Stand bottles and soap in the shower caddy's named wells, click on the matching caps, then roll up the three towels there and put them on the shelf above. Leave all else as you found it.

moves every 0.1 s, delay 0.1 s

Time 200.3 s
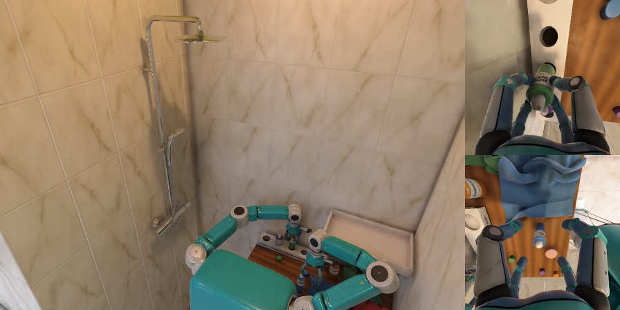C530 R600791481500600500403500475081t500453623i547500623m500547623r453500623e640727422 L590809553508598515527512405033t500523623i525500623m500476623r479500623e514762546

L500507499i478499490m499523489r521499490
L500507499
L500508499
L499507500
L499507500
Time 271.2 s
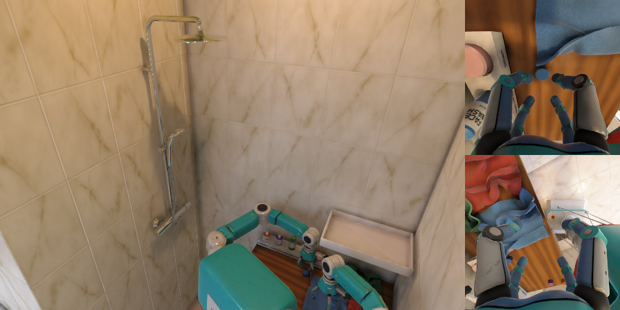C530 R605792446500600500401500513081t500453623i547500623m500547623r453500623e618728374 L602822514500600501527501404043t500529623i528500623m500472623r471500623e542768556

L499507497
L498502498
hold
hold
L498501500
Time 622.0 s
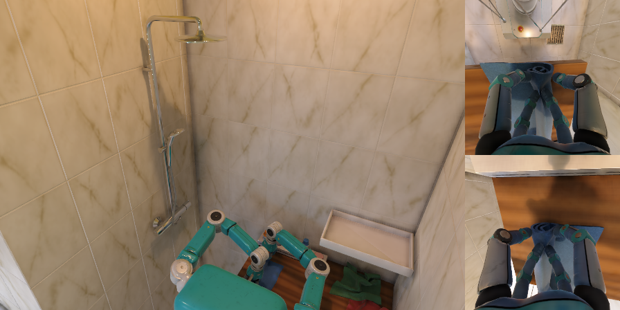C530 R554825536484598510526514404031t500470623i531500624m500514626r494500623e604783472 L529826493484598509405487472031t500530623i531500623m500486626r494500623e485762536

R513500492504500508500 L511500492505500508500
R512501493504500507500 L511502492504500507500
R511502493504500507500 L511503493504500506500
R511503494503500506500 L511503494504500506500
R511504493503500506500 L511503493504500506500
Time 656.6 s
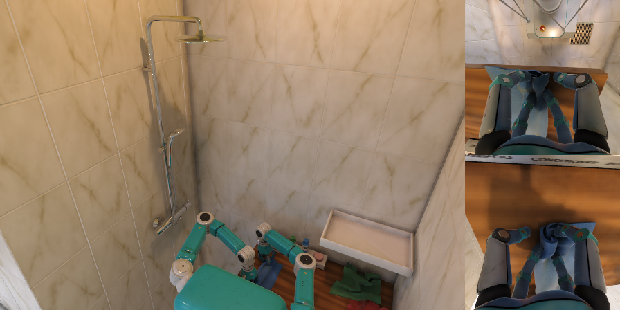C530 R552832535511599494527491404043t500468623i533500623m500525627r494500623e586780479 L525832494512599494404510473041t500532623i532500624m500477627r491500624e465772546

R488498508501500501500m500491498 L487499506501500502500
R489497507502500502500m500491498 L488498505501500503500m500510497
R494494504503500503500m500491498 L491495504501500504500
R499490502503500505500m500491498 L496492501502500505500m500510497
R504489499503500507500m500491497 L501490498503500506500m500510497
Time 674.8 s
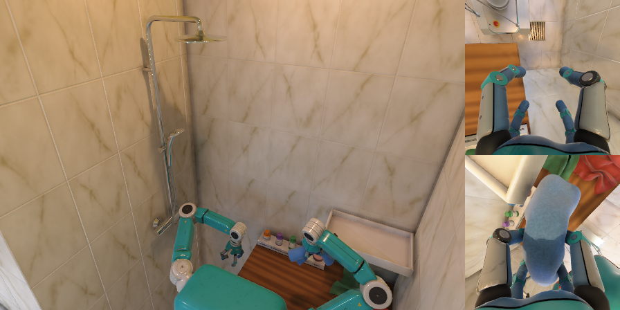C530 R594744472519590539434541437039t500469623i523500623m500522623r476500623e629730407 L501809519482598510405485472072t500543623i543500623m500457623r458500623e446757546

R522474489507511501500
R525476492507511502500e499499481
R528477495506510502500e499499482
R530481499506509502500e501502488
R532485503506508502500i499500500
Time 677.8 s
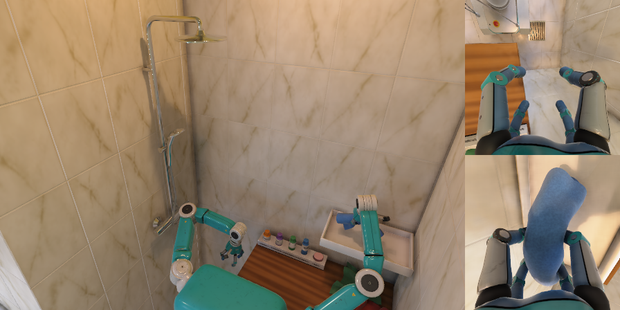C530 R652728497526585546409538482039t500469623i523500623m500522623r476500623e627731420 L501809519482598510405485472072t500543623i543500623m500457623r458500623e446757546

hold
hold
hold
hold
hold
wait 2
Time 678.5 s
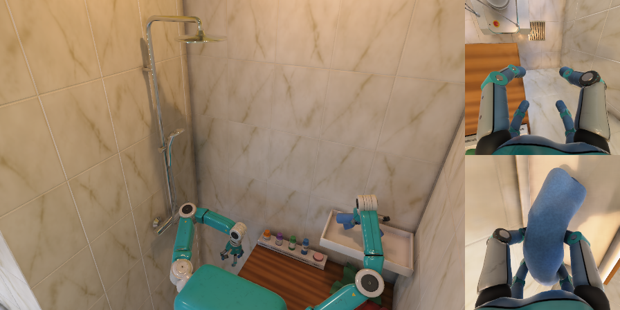C530 R652728497526585547409538482039t500469623i523500623m500522623r476500623e627731420 L501809519482598510405485472072t500543623i543500623m500457623r458500623e446757546

hold
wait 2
R502500502500501501500
R505503506499501501500
R509506510497500501500
R511509513497500502500
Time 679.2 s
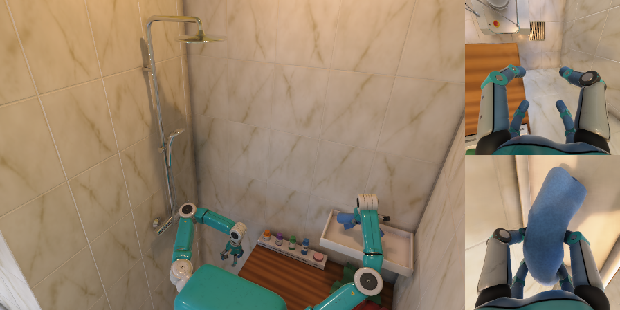C530 R654730500525586545409536481039t500469623i523500623m500522623r476500623e626731424 L501809519482598510405485472072t500543623i543500623m500457623r458500623e446757546

R513510515497500502500
R513509515496500501500
R513509515496500501500
R512509514497500502500
R510507511498500501500
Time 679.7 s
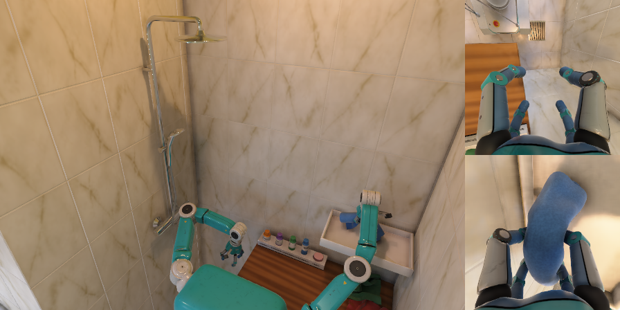C530 R661736508521590539407531479039t500469623i523500623m500522623r476500623e620731438 L501809519482598510405485472072t500543623i543500623m500457623r458500623e446757546

R507504507498500500500
R503501503
hold
hold
hold
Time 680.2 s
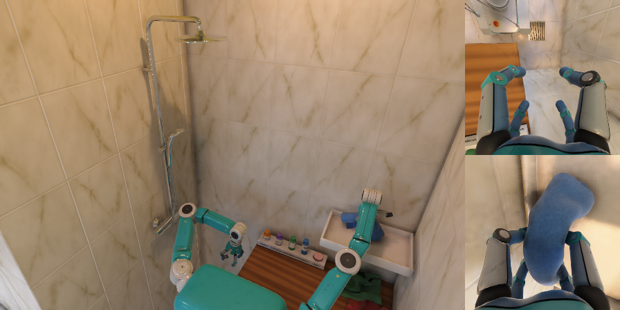C530 R663738510521590537407531478039t500469623i523500623m500522623r476500623e616731443 L501809519482598510405485472072t500543623i543500623m500457623r458500623e446757546

hold
R500500501
R500502502502499499500
R501504505503497497500
R502506506503497497500
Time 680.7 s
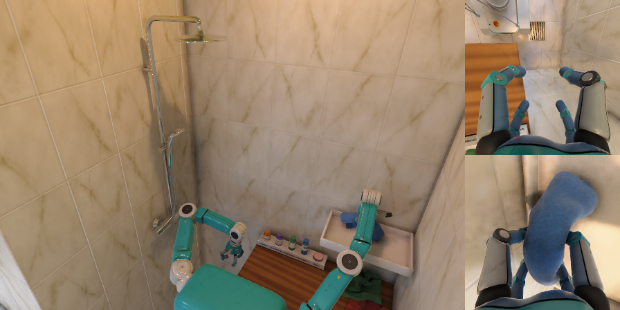C530 R664739511522589540408533477039t500469623i523500623m500522623r476500623e619733441 L501809519482598510405485472072t500543623i543500623m500457623r458500623e446757546

R500507507503497497500
R498508507503497497500
R498509504501498499500
R496510502498499501500
R495510502497499502500
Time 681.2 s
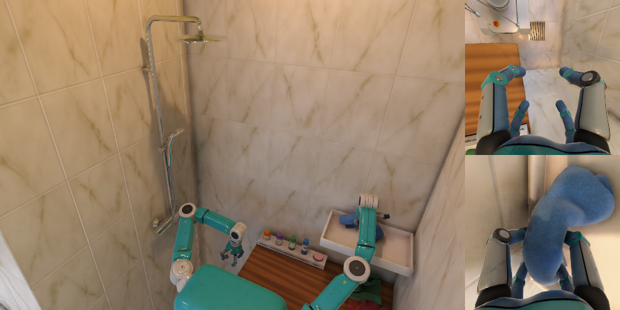C530 R663745515523588542410536474039t500469623i523500623m500522623r476500623e623736438 L501809519482598510405485472072t500543623i543500623m500457623r458500623e446757546

R495509501497500501500
R496507500498500501500
R497505499498500501500
hold
hold
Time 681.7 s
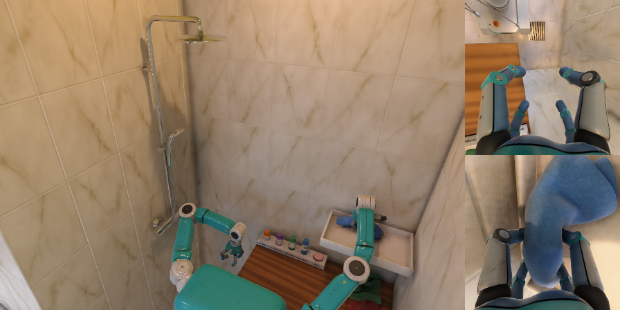C530 R662749515522590538410533473039t500469623i523500623m500522623r477500623e624738439 L501809519482598510405485472072t500543623i543500623m500457623r458500623e446757546

R499498499
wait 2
R497500500t500494501i508500502m500508502r493500501
R495501499499500501500t500484501i522500502m500523502r479500502
R495500499t500477500i530500500m500531500r470500500
R496497499t500481499i525500499m500526499r475500499
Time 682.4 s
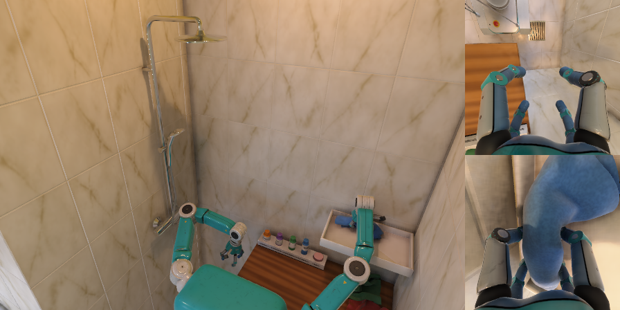C530 R660749515521590538409532472059t500461624i535500625m500534625r465500625e624738439 L501809519482598510405485472072t500543623i543500623m500457623r458500623e446757546

R498496499t500481499i516500498m500521498
R498496498t500493499m500516498r493500499
R498495497t500499500m500514498
R498494496i501500500
R499494497m500501500
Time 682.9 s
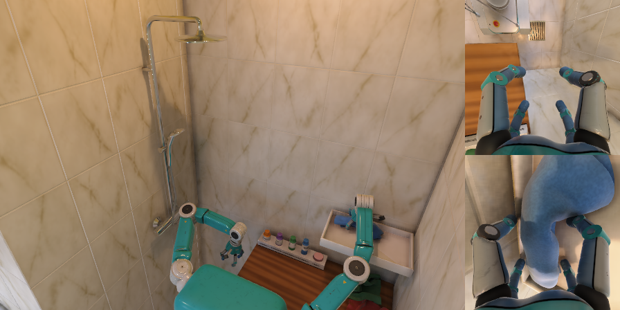C530 R659747515521590538409532472103t500443623i555500623m500560622r445500623e624737438 L501809519482598510405485472072t500543623i543500623m500457623r458500623e446757546

R499494498t500501500m500496501
Rm500495501
Rm500496501
R500498499
hold
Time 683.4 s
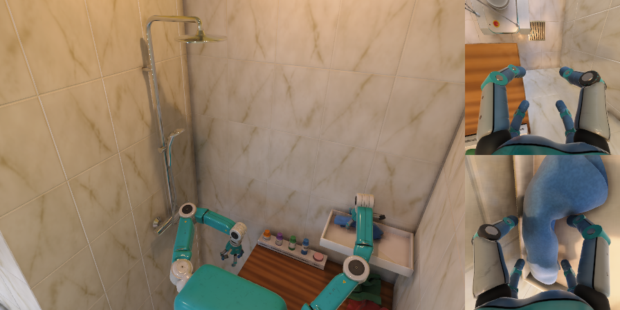C530 R659746514521590538409532472098t500445623i556500623m500556623r445500623e623736438 L501809519482598510405485472072t500543623i543500623m500457623r458500623e446757546

R499497499
R499495498
R499491497
R499486496500501500500
R498482495501501500500
R498481495501501499500
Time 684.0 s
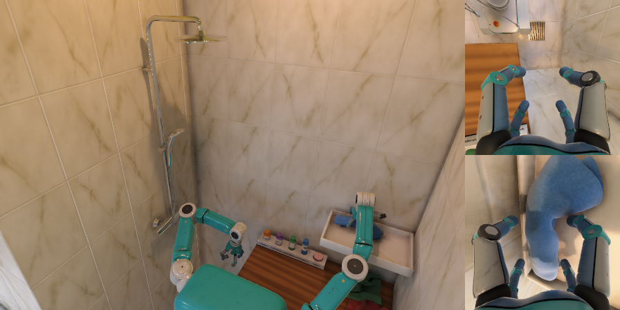C530 R659742513521590538409532473098t500445623i556500623m500556623r445500623e621734440 L501809519482598510405485472072t500543623i543500623m500457623r458500623e446757546

R500481493501501499500
R504484490501501500500
R507487488501502501500
R509489486
R509490486500502500500
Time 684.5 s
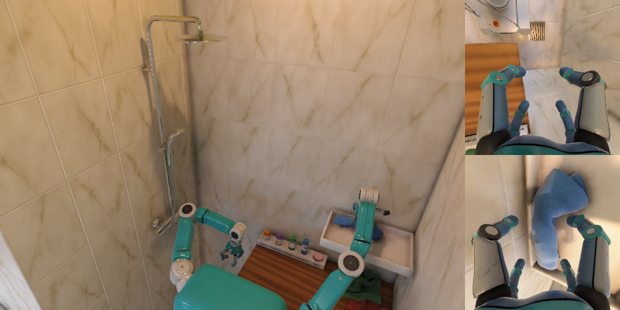C530 R661734509521590539408532476098t500445623i556500623m500556623r445500623e617730440 L501809519482598510405485472072t500543623i543500623m500457623r458500623e446757546

R510490485500502500500
R510491486500502501500
R508492488
R504494492500501500500
R502496496
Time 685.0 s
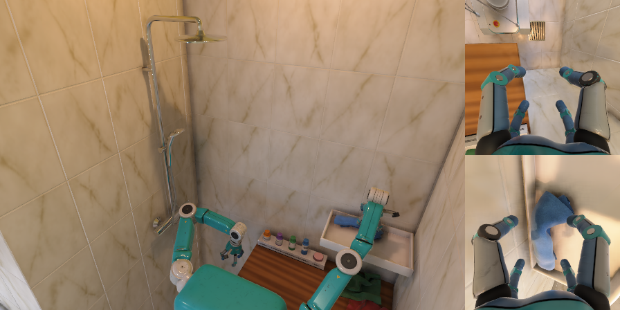C530 R665731502521590538407531478098t500445623i556500623m500556623r445500623e615727440 L501809519482598510405485472072t500543623i543500623m500457623r458500623e446757546

R501498498
hold
hold
R501499499501502501500t500503500i496500500m500496500r504500500
R502500499502503501500t500511500i488500500m500488500r511500500
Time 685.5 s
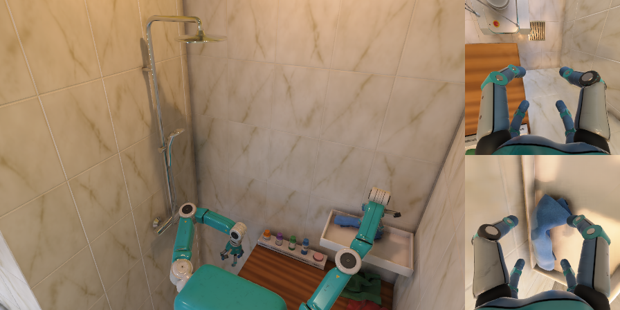C530 R666730502522590538407531479098t500445623i555500623m500556623r445500623e615727440 L501809519482598510405485472072t500543623i543500623m500457623r458500623e446757546

R504502499503505502500t500511500r511500500
R506504498504507503500t500509500i488500500m500488500r511500500
R507504499504508503500t500505500i488500500m500488500r512500500
R506503499504508503500t500504500i488500500m500488500r512500500
R505504499504508503500t500507500i488500500m500488500r512500500
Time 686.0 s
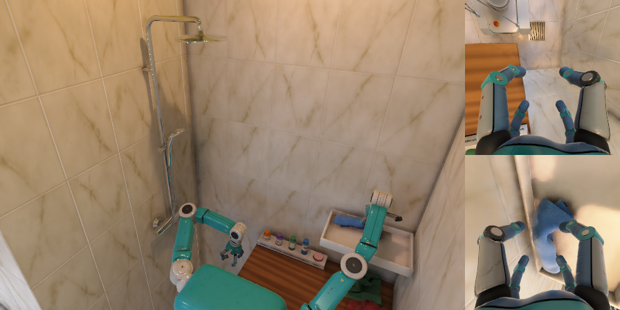C530 R669733501522588541404528492068t500457623i539500623m500539623r461500623e620730436 L501809519482598510405485472072t500543623i543500623m500457623r458500623e446757546

R506504499505508503500t500512500i488500500m500488500r513500500
R507504499505508503500t500512500i488500500m500487500r513500500
R506504499504508503500t500512500i492500500m500489500r508500500
R505504499504507502500t500512500i494500500m500494500r506500500
R504504499504506502500t500502499i495500498m500496498r505500498
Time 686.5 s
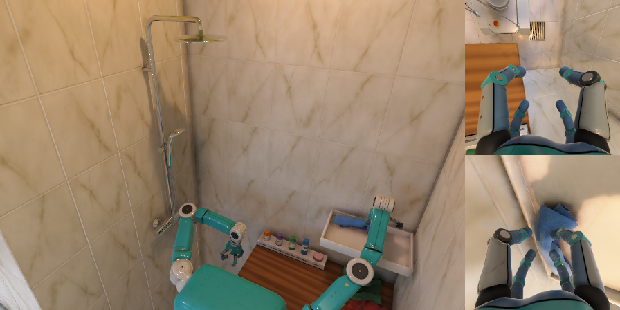C530 R672736502525586544403523509036t500473623i524500623m500522624r477500624e625733431 L501809519482598510405485472072t500543623i543500623m500457623r458500623e446757546

R504505499503505502500t500505498i489500496m500490496r511500496
R503507500503504502500t500501499i498500499m500498499r502500499
R502507501503503501500t500505499i496500499m500495499r504500499
R503506500502503501500t500507498i494500497m500493497r507500497
R502504499502503501500t500508498i491500496m500490496r510500496
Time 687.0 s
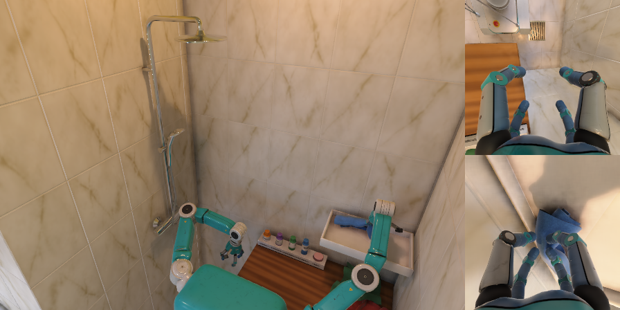C530 R675740502526584547404519519020t500481621i515500621m500514621r485500621e628736427 L501809519482598510405485472072t500543623i543500623m500457623r458500623e446757546

R500502500t500499502i505500502m500506502r495500502
R500501499501501500500i508500504m500509504
R500499499
hold
hold
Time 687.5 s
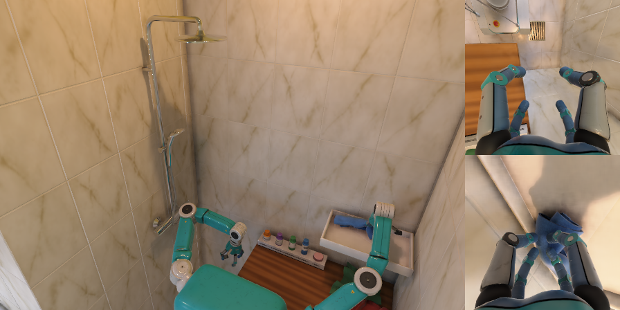C530 R675741502527584548404519521025t500480623i519500623m500519623r481500623e629737426 L501809519482598510405485472072t500543623i543500623m500457623r458500623e446757546

R499501499
R499503499
R500506499
R500508500
R500510499
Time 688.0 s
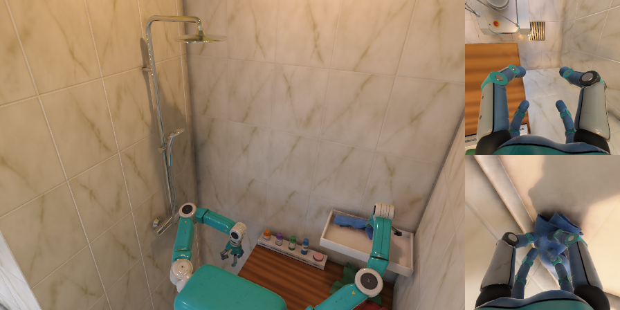C530 R675743502527584548404519521026t500480623i520500623m500519623r481500623e631739424 L501809519482598510405485472072t500543623i543500623m500457623r458500623e446757546

R500510499500499500500
R504506500500497499500
R508503500499495497500
R510502500498494495500
R512501500498493495500i503500501
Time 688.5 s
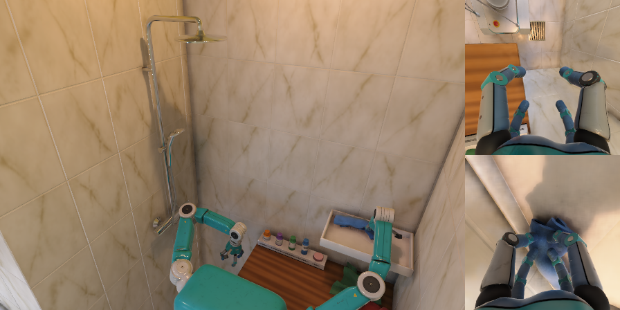C530 R678747502527583549404523514026t500480623i517500622m500520623r480500623e632741424 L501809519482598510405485472072t500543623i543500623m500457623r458500623e446757546

R512500501498492495500i504500502
R512500502498492494500i505500502
R512500502498492494500
R512501502498492494500i506500502
R510500502499493495500
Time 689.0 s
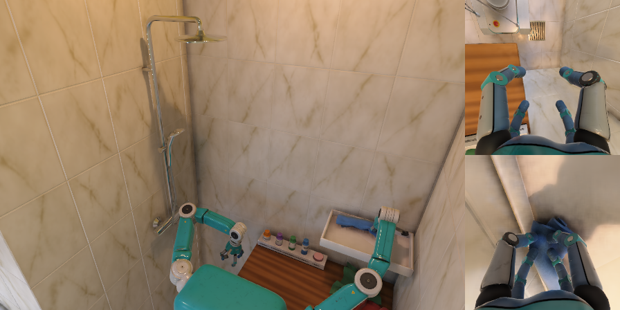C530 R683747503527582550405532499026t500480623i518500622m500520623r480500623e630741429 L501809519482598510405485472072t500543623i543500623m500457623r458500623e446757546

R507500501499495496500i506500503m500501500
R504501501i506500503
hold
Ri506500502
R502501499m500501501
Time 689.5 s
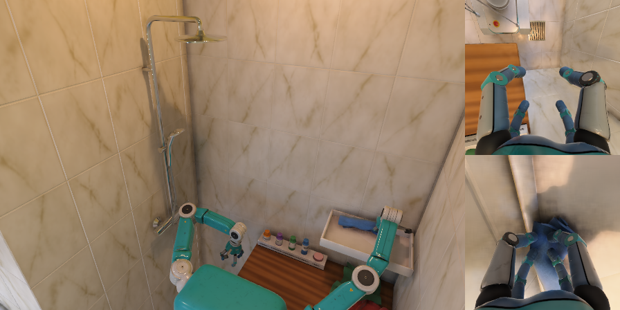C530 R685747504528582551407535494026t500480623i519500623m500520623r481500623e630741430 L501809519482598510405485472072t500543623i543500623m500457623r458500623e446757546

R502500499t500496500i511500502m500505501r495500501
R501496498t500487500i521500501m500515501r487500501
R499490496499499499500i524500500m500518500r487500500
R496482494498498499500i523500500m500518500
R493476492498498499500i517500499m500514500
R487477490498498499500i503500500m500505500
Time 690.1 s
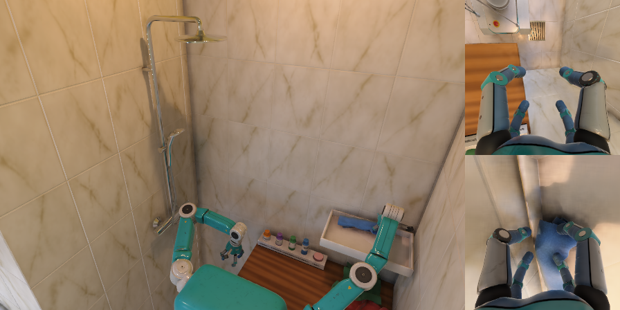C530 R683741502527582550407536492057t500467623i543500623m500538623r468500623e626736433 L501809519482598510405485472072t500543623i543500623m500457623r458500623e446757546

R483481487498498499500i492500500m500497500
R480485486498498499500i489500500m500494500
R478487486498498499500m500494500
R476488487499498499500
R476488486499497500500
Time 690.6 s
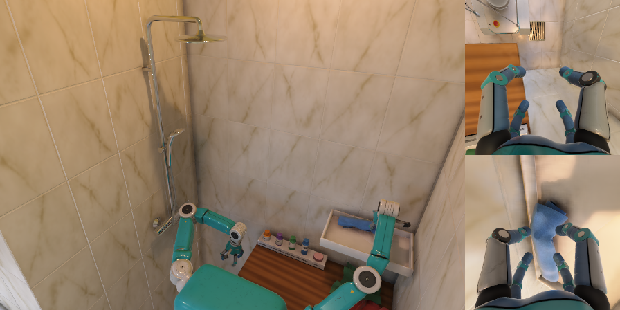C530 R673733496528583548408538487053t500467623i534500623m500534623r467500623e629734423 L501809519482598510405485472072t500543623i543500623m500457623r458500623e446757546

R477489486498497500500
R478489487498498500500i499500500
R482491490499498499500
R488494492
R493496496
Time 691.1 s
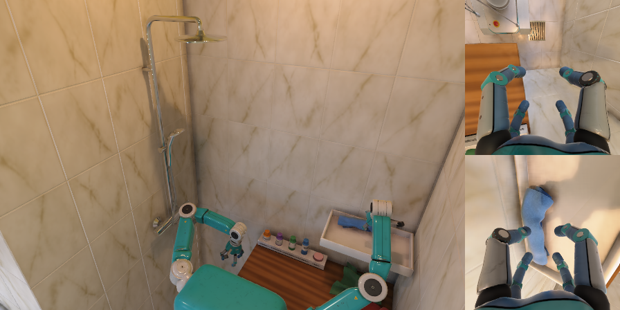C530 R662729490527584547409538483053t500467623i533500623m500533623r467500623e629733416 L501809519482598510405485472072t500543623i543500623m500457623r458500623e446757546

hold
hold
hold
R493498495499497499500
R485498491498494497500
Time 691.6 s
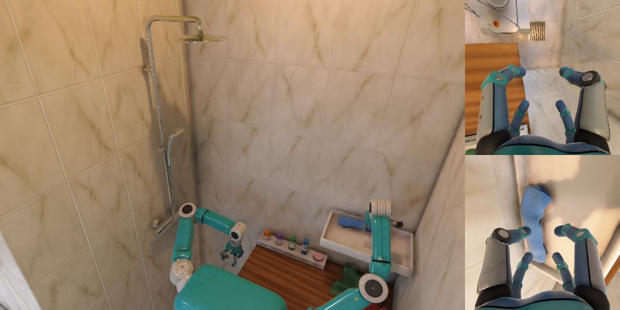C530 R660729489526584547410539479053t500467623i533500623m500533623r467500623e630733415 L501809519482598510405485472072t500543623i543500623m500457623r458500623e446757546

R475498486498491494500e504500480
R467498483497489493500e503500476
R464498481497488493500
R464499482497487492500
R464499482496487492500
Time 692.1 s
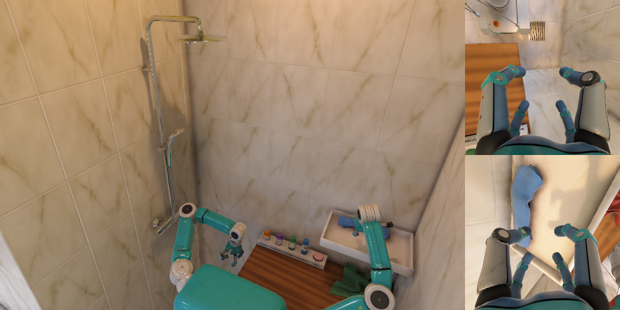C530 R645728482527583548421548461053t500467623i533500623m500533623r467500623e631733404 L501809519482598510405485472072t500543623i543500623m500457623r458500623e446757546

R464499482496487492500
R463500483497486492500
R463502486496486493500
R467504490495486494500
R470507495493485494500
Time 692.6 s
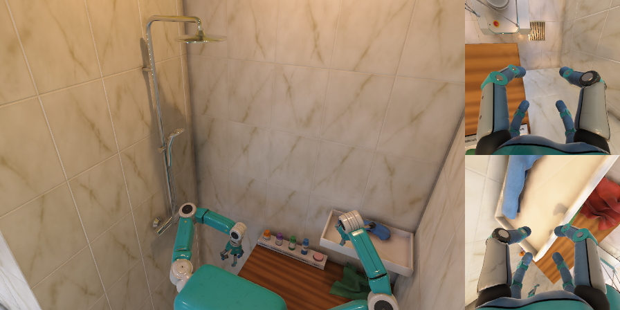C530 R625729475527583549441554440053t500467623i533500623m500533623r467500623e631733399 L501809519482598510405485472072t500543623i543500623m500457623r458500623e446757546

R471509498492484494500
R472511500492484494500
R472512501492485495500
R472512501492485495500
R472511501493484494500e496494508
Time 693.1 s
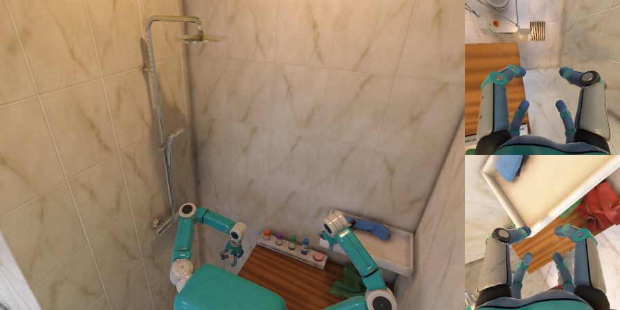C530 R610736475523587543468549419053t500467623i533500623m500533623r467500623e630732404 L501809519482598510405485472072t500543623i543500623m500457623r458500623e446757546

R471511501493484494500
R472512500493485495500
R473513501492485495500
R476515502492484495500
R479516503493484495500
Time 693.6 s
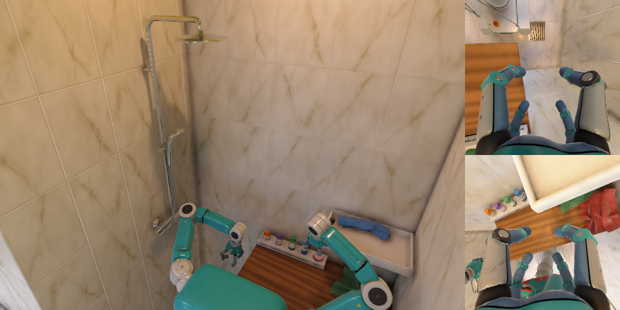C530 R596743476520591537498538408053t500467623i533500623m500533623r467500623e628729411 L501809519482598510405485472072t500543623i543500623m500457623r458500623e446757546

R483518503494484496500
R486518504494483497500
R489520505494483497500
R491521505494483497500
R491522505494483498500
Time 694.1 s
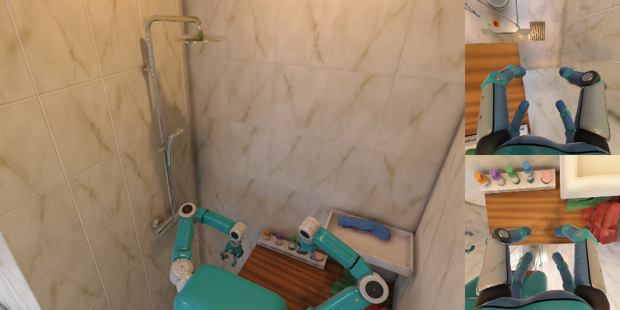C530 R588756479515594531533525409053t500467623i533500623m500533623r467500623e629732417 L501809519482598510405485472072t500543623i543500623m500457623r458500623e446757546

R492522505494483498500
R492523505494483497500
R492523505494483497500e501506511
R492522505494483498500
R493522505494483498500
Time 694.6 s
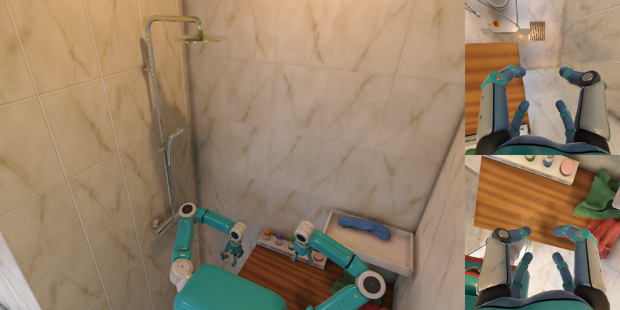C530 R584767482510596525559514420053t500467623i533500623m500533623r467500623e630736423 L501809519482598510405485472072t500543623i543500623m500457623r458500623e446757546

R493523505494483497500
R493523506494484497500
R494522505494484497500
R496522505494483498500
R498521504496482498500
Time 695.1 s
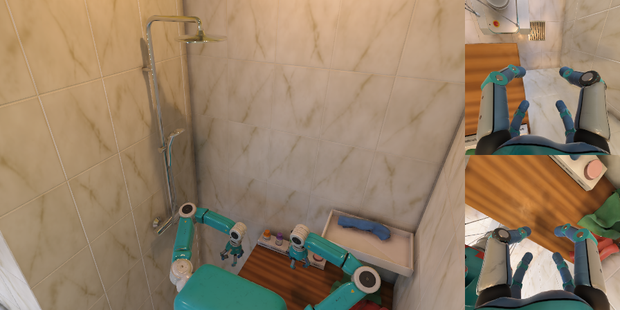C530 R581781485509598516581502442053t500467623i533500623m500533623r467500623e630742431 L501809519482598510405485472072t500543623i543500623m500457623r458500623e446757546

R499521504497482499500
R500520504497482499500
R502520504497482499500
R503520503498483499500
R503520503498483499500e504511501
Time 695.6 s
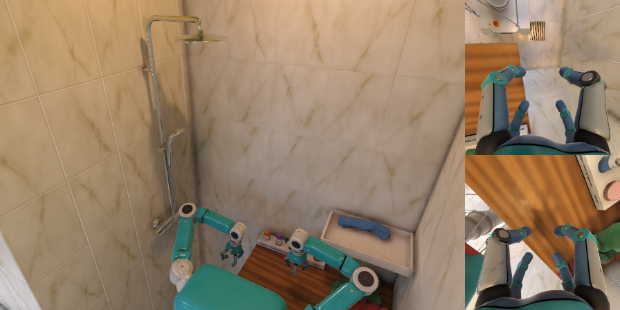C530 R582793488506599513596498472053t500467623i533500623m500533623r467500623e632750434 L501809519482598510405485472072t500543623i543500623m500457623r458500623e446757546

R503520503497482499500
R504520503497482499500
R504520504498482499500
R504519504498482499500
R504519503497482499500
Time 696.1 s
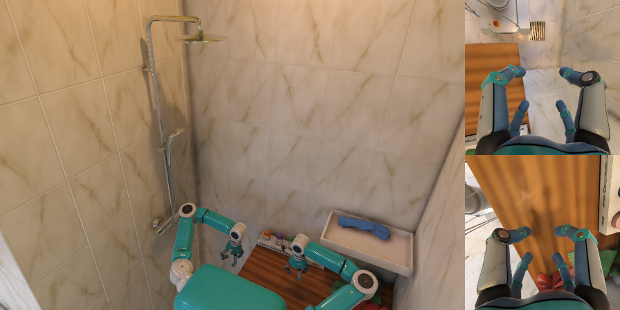C530 R584804490504600509600496505053t500467623i533500623m500533623r467500623e634757436 L501809519482598510405485472072t500543623i543500623m500457623r458500623e446757546

R504519503497483499500
R503516502498486499500
R501510501499491499500
R500504501500495499500
hold
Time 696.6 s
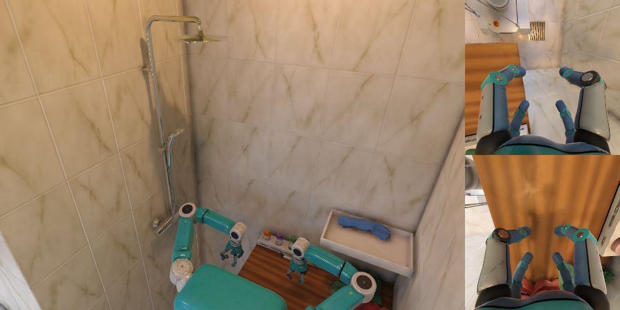C530 R586812491504600506596494528053t500467623i533500623m500533623r467500623e635762438 L501809519482598510405485472072t500543623i543500623m500457623r458500623e446757546

R500499499
hold
R501499499
R505501499
R510504498501499500500
R518509497502497499500
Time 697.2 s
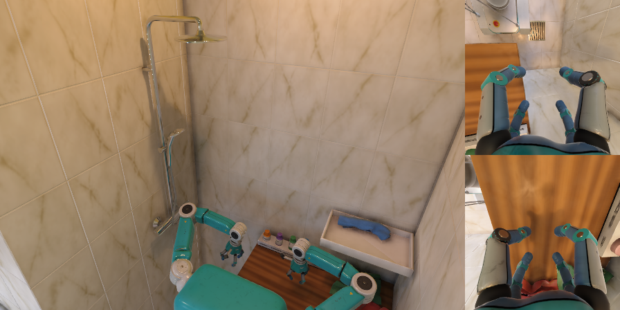C530 R588813491504600507596494528053t500467623i533500623m500533623r467500623e636763436 L501809519482598510405485472072t500543623i543500623m500457623r458500623e446757546

R524512497502496498500
R526514497502496498500
R526514497502496499500
R527513496502496499500
R527512497502496498500
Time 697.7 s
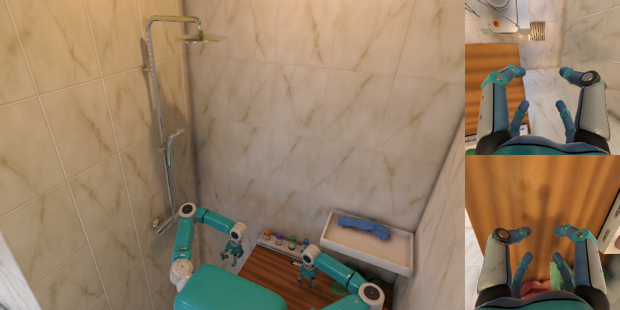C530 R602821489506599510593491535053t500467623i533500623m500533623r467500623e640767425 L501809519482598510405485472072t500543623i543500623m500457623r458500623e446757546

R528510498502496498500
R529508499501496499500e504500483
R530504499501497499500
R531502500500497499500
R531501501500497500500
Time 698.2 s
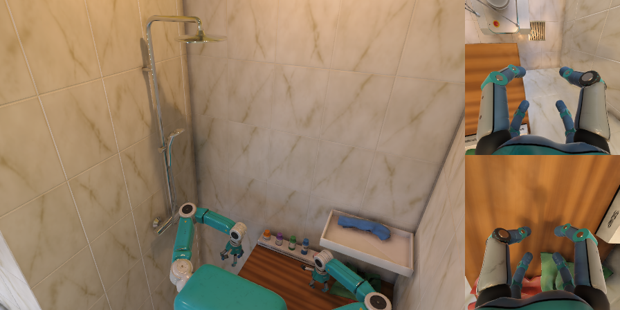C530 R618825489507599512590488541053t500467623i533500623m500533623r467500623e642767416 L501809519482598510405485472072t500543623i543500623m500457623r458500623e446757546

R531500501500497500500
R531500501500497499500
R530500501500498499500
R523500500500498499500
R516499500
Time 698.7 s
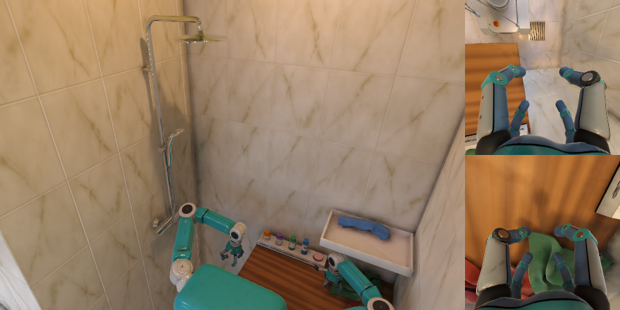C530 R634826489507599512588488546053t500467623i533500623m500533623r467500623e643768412 L501809519482598510405485472072t500543623i543500623m500457623r458500623e446757546

R508499499
hold
hold
hold
R501500499t500501500i498500500m500498500r501500500
R503502498499500501500t500505498i493500498m500493498r507500498
